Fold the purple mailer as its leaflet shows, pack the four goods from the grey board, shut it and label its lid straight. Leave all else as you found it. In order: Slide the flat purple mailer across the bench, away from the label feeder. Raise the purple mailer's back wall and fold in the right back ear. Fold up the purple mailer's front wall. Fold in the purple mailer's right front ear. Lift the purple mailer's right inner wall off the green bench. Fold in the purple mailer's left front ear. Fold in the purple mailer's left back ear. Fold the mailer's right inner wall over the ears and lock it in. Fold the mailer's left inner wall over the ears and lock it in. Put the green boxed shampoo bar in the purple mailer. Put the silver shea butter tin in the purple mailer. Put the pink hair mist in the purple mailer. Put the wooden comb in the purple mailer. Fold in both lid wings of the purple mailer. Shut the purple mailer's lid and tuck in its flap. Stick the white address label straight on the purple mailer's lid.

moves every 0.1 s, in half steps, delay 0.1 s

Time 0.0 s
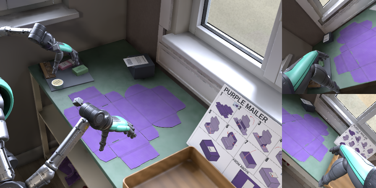C538 R490743487500600501573499568096t515488623i521606624m504606625r487607622l472604602e421733416 L432737588499600500427499432096t515512623i521394624m504394625r487393622l472396602e343711615

hold
B501495496
B503484486
B505468473
B507455462
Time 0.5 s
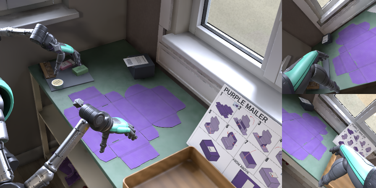C538 R493742479501600500576499565096t515488623i521606624m504606625r487607622l472604602e422733409 L439737582500600499424499435096t515512623i521394624m504394625r487393622l472396602e352711611

B507449456
B507450457
B506458463
B505472475
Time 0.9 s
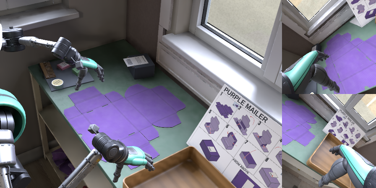C538 R506744449500600501582500557096t515488623i521606624m504606625r487607622l472604602e426733392 L464738558499600500418499443096t515512623i521394624m504394625r487393622l472396602e375711599

B502488488
hold
hold
hold
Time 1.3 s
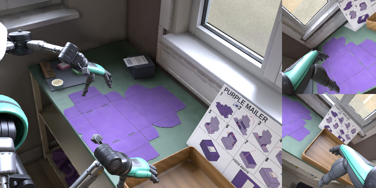C538 R508743442500600501584499554096t515488623i521606624m504606625r487607622l472604602e427733384 L469737551499600500416499446096t515512623i521394624m504394625r487393622l472396602e386711593

hold
hold
hold
hold
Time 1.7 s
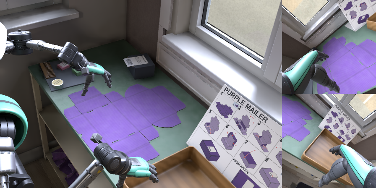C538 R508744441500600501584500554096t515488623i521606624m504606625r487607622l472604602e427733384 L469737551499600500416499446096t515512623i521394624m504394625r487393622l472396602e386711593

hold
hold
hold
hold
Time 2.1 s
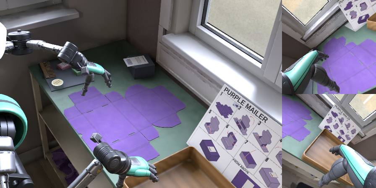C538 R508743442500600501584499554096t515488623i521606624m504606625r487607622l472604602e427733384 L469737551499600500416499446096t515512623i521394624m504394625r487393622l472396602e386711593

R500502500e496494499 L500502500e496496499
Re492488500 Le493490496
Re488482499 Le489482495
Re486476498 Le485478494
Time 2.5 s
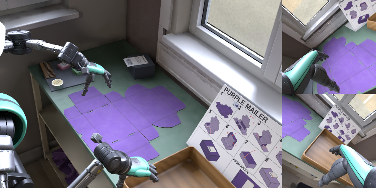C538 R508744442500600501584499554096t515488623i521606624m504606625r487607622l472604602e426731384 L469738551499600500416499446096t515512623i521394624m504394625r487393622l472396602e385709593

Re484472498 Le483474493
Re484468500 L500502500e484470491
Re484466500 Le484470491
Re484466500 Le484468490
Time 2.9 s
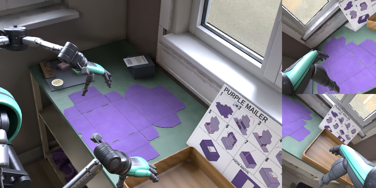C538 R508743442500600501584500554096t515488623i521606624m504606625r487607622l472604602e423726383 L469737551499600500416499446096t515512623i521394624m504394625r487393622l472396602e382705592

Re484466500 Le484468490
Re485466500 L500500500e486468490
R500500500e487468501 Le488470491
Re489472501 L500498500e490474491
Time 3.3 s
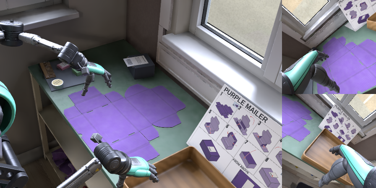C538 R508744442500600501584500554096t515488623i521606624m504606625r487607622l472604602e420719383 L469738551499600500416499446096t515512623i521394624m504394625r487393622l472396602e379698589

R501498498e491478502 Le492478492
Re493482502 Le493484494
R500498500 L500498500
hold
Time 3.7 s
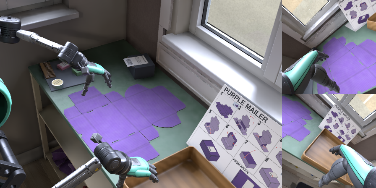C538 R508743442500600501584499554096t515488623i521606624m504606625r487607622l472604602e418713384 L469737551499600500416500446096t515512623i521394624m504394625r487393622l472396602e377693588

hold
hold
hold
hold
R505514543 L495522536
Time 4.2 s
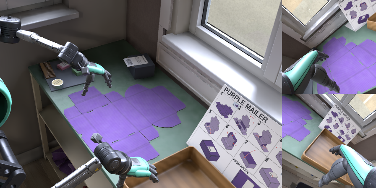C538 R508744442500600501584500554096t515488623i521606624m504606625r487607622l472604602e418714384 L469737551499600500416499446096t515512623i521394624m504394625r487393622l472396602e377693588

R512532586499500502500 L490546570498498501500
R518540610 L486560591497498503500e451504522
R518540612498498501500e559518557 L486560591497498503500e454502519
R516540610499498502500e554528570 L486558590e458502516
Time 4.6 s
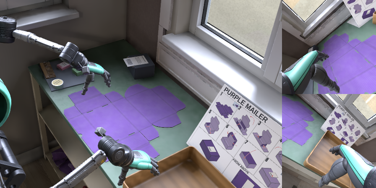C538 R510749455499600500584501554096t515488623i521606624m504606625r487607622l472604602e426715388 L467745563498600499416498445096t515512623i521394624m504394625r487393622l472396602e371695591

R514542609499498502500e547536581 L485560585498498501500
R516540610499500502500 L487556588498498501500
R516540612499500502500 L488556590
R516542612 L486556590499498502500
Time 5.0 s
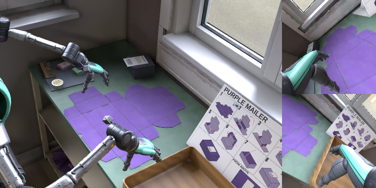C538 R513758478497600498583504555096t515488623i521606624m504606625r487607622l472604602e437721404 L464758581496600497417495445096t515512623i521394624m504394625r487393622l472396602e364695593

R516542612499498502500 L487556586499498502500
R516542610 L486560583498498501500
R516540610499498502500 L488560575
R514542609 L488560546500498500500
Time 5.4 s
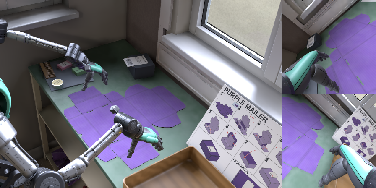C538 R517766500495600497583506556096t515488623i521606624m504606625r487607622l472604602e443725424 L462770599495600496418493444096t515512623i521394624m504394625r487393622l472396602e361698593

R512544603500498500500 L490556514e505514491
R503554567 L494536498
R495558528500500500500
R493540504 L499498498
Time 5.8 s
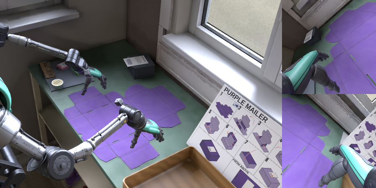C538 R519776519494600496582507557096t515488623i521606624m504606625r487607622l472604602e446723442 L459781605494600496418493443096t515512623i521394624m504394625r487393622l472396602e361700592

R496516501
hold
hold
hold
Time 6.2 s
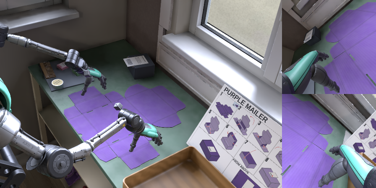C538 R518781520494600496582507557096t515488623i521606624m504606625r487607622l472604602e445724444 L459781604495600496418493443096t515512623i521394624m504394625r487393622l472396602e361700592

R501502498 L500504500
R499508498 L498508499
R498510499 L498510499
R498510501 L498510499
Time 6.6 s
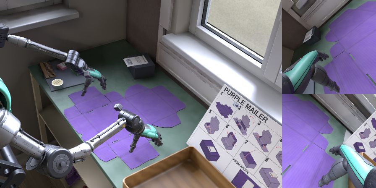C538 R518783520494600496582507557096t515488623i521606624m504606625r487607622l472604602e445724444 L459782604494600496418493443096t515512623i521394624m504394625r487393622l472396602e361701591

R499510502 L498510499
R498510499 L498510499
R498510499 L498510499
R498510499 L499510498
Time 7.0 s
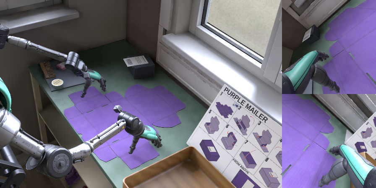C538 R518784520494600496582507557096t515488623i521606624m504606625r487607622l472604602e445725444 L459785604494600496418493443096t515512623i521394624m504394625r487393622l472396602e362702591

R500498500 L500498500
L502494501
hold
R501500498
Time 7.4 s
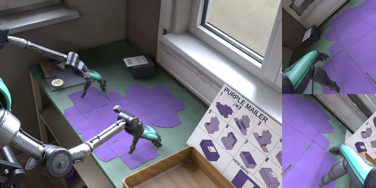C538 R518784520494600496582507557096t515488623i521606624m504606625r487607622l472604602e444725444 L459785604494600496418493443096t515512623i521394624m504394625r487393622l472396602e362702591

hold
hold
R498506499 L501504498
R494512498498498499500 L497508495
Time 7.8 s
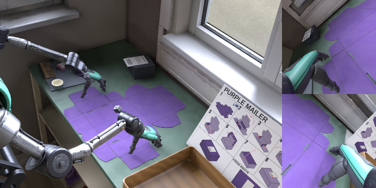C538 R518784520494600496582507557096t515488623i521606624m504606625r487607622l472604602e445725444 L459785604495600496418493443096t515512623i521394624m504394625r487393622l472396602e362702591

R480512489 L485506488
R465510476 L470502480
R446508461499502502500 L452500469
R432506453m501494502 L440500461499502502500
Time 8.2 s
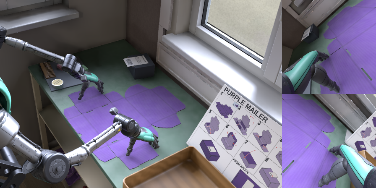C538 R512785516496600497582505557096t515488623i521606624m504611624r487607622l472604602e440728438 L453786600495600496418493443096t515512623i521394624m504393625r487393622l472396602e356702592

R423506446497502503500m500493502 L433500455
R425506447497502503500m500492502 L433500455499502502500
R430506450497502503500m500492502 L439500459500502500500e449490511
R439506457497502505500 L448500463e458488509
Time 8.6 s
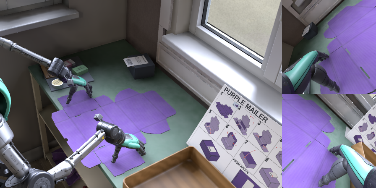C538 R499785507496600497583504556096t515488623i521606624m504609625r487607622l472604602e433731426 L441786592494600496417493444096t515512623i521394624m504393625r487393622l472396602e347702594

R451506466497502505500m500493501 L458502470498502501500
R465500476 L473494478
R488462493 L494464484500502500500
R510422511499502504500m500495501 L513436481
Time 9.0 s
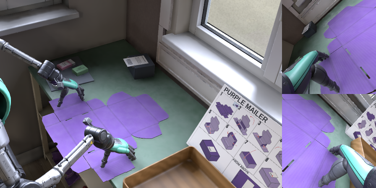C538 R490784501495600496583506555096t515488623i521606624m504604625r487607622l472604602e427732417 L434785587494600496417493445096t515512623i521394624m504393625r487393622l472396602e340700595

R534406536502506501500m500502500 L528448456501504498500
R545420558504510501500m500504499 L533482424501506498500
R553432572506512500500m500504499 L536504404502506499500e549532480
R555440579508514500500m500503500 L536506404503506497500e554534477
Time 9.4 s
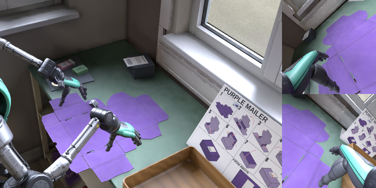C538 R497767510494600499586506551096t515488623i521606624m504604625r487607622l472604602e433731424 L439777576496600497415495448096t515512623i521394624m504393625r487393622l472396602e342700595

R555442581508516500500 L538506405503506497500e553534473
R555444581508514500500 L534508404501506496500e552538466
R555442579509514498500 L536506404502506494500e554534461
R555444579509514498500e546452576 L533506409e552532460
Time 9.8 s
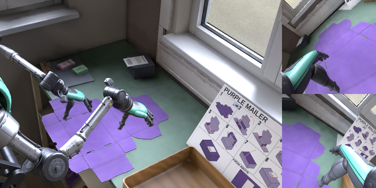C538 R509755527494600505591503542096t515488623i521606624m504607626r487607622l472604602e442727443 L447778556498600499413498451096t515512623i521394624m504393625r487393622l472396602e353708589

R555442581509516498500e557434565 L522502442502504499500
R552448576507514498500e560426553 L506502477
R533464548505510497500e537448533 L501500498501500498500
R512486518
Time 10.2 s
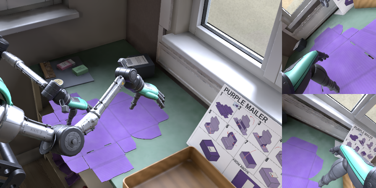C538 R520744543496599510594500533096t515488623i521606624m504607626r487607622l472604602e452714457 L451779545499600500412500453096t515512623i521394624m504393625r487393622l472396602e361712584

hold
hold
hold
hold
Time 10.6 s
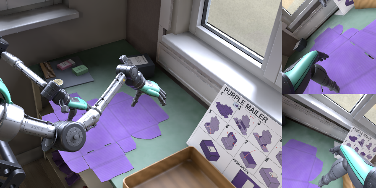C538 R520743543497599511595500532096t515488623i521606624m504607626r487607622l472604602e454712459 L451779545500600500412500452096t515512623i521394624m504393625r487393622l472396602e360712584

R502500494500502500500t500505501i500495501m500494499r500494500l500496502 L501516502500502500500
R503498488500506500500t500511501i500489501m500488499r500489500l500492504 L501534502500504500500
R503498488t500512501i500488501m500488500r500488500 L502540501500504500500
Rt500509500i500492500m500494500r500494500l500495502 L502530501501504498500
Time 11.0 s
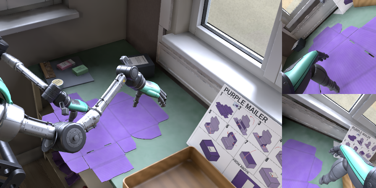C538 R521743542497599511596500530087t515496624i521597625m504598625r488598622l472599605e454712458 L451783546500600500411500454096t515512623i521394624m504393625r487393622l472396602e360713583

Rt500513501i500494501m500496501r500494500l501494503 L498514499507502489500
Rt500502500i500499500m500498500r500498500 L495500497514500477500
R498500499t500507500i500497500m500498500r500496500 L491492494518500472500
Rt501521499i500489500m500494500 L491492495518500470500
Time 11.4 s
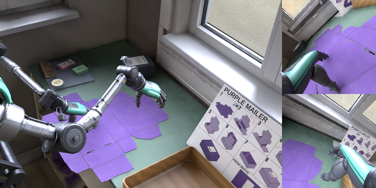C538 R521743542497599511596500529071t515506625i521591626m504593625r488592622l473592608e454712457 L451785546510599506411512456096t515513623i521394624m504393625r487393622l472396602e358715582

Rt500499500i500499500m500497500 L491494495518500470500e479514494
L491498495518500470500e483514493
L491498495518500470500e484516490
R502502501499500502500 L491498495518498472500e485516486
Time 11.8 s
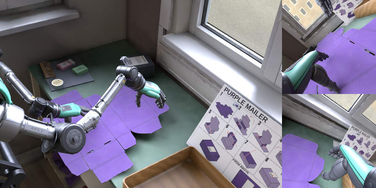C538 R521744541497599511596500529066t515508625i521588626m504589625r488590622l473592608e454712457 L450783545530594519416535459096t515513623i521394624m504393625r487393622l472396602e354718581

R511526507498500508500 L494498498511498480500t501498501
R521554514496498515500 L498500499505500491500
R523570514494496521500t500499500
R514566508494496523500
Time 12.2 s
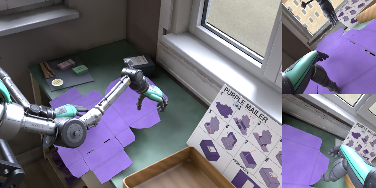C538 R523751543489599508595508530069t515505625i521589626m504589625r488590622l473592608e454710461 L449783544540588524420547462096t515513623i521394624m504393625r487393622l472396602e352720579

R488550491493496525500
R465532476493498525500 Lt501497501
R467516477495498517500
Ri500492501 Lt502494502
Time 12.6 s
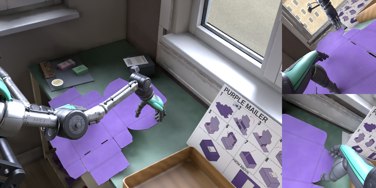C538 R520760540472596503591526531073t515504625i521596625m504589625r488590622l473592608e455707466 L449783544540588524420547462096t514515622i521394624m504393625r487393622l472396602e352720579

Ri500490501 Lt502493502
Ri501490500
Ri501489500 Lt503493503
Ri501490500 Lt503493502
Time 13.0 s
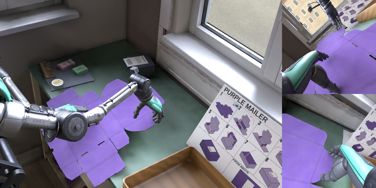C538 R519760540471596503591526531071t515504625i521592625m504589625r488590622l473592608e455707466 L449783544540588524420547462096t515514622i521394624m504393625r487393622l472396602e352720579

Ri500491500
hold
R492498500496500501500i500492501 L505502503496498507500t502494502
R488494497494502500500 L509504506489498520500
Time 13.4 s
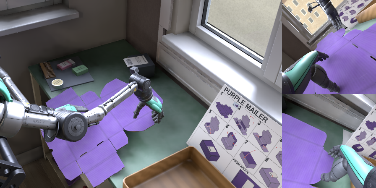C538 R519760540471596503591526531069t515504625i521589625m504589625r488590622l473592608e455707466 L449783544539589524420546462096t516512623i521394624m504393625r487393622l472396602e352720579

R486488496492502498500 L512506507483500526500
R485488496492500498500 L511506507482500528500t501497501
R485486496492500498500i501497500 L509506506482500528500t500499500
R487488494492502500500i501497500 L509508505482500528500t500499500
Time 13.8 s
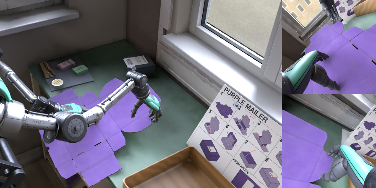C538 R517758539473596498592527529068t515504625i521585626m504589625r488590622l473592608e454708465 L450785545522597514414526457096t516509624i521394624m504394625r487393622l472396602e354718580

R489488495492502500500i500503500 L507512504482500528500t500500499e527484507
R487486494492500498500i499506500 L505518503482500528500e528484505
R473472485495500495500 L505514503489500518500
R456454472499502489500 L502510501496500507500
